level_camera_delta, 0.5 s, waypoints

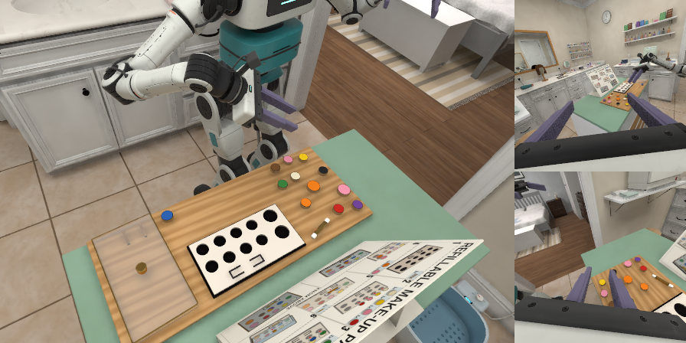R 135 514 609, 81 55 21, 6 27 -96, 42. L 493 367 976, -28 19 -94, -96 2 29, 128. Base. Camera 706, 8 76 64, 99 -10 0

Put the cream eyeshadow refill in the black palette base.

R540560470487538552500 B500500500
